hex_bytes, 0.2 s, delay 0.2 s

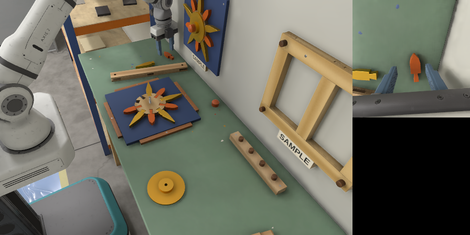R -48 603 1045, 4 100 2, 79 -5 61, 55. Camera 639, 0 70 71, 100 0 0

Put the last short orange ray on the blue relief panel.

7F97F9848800800800805
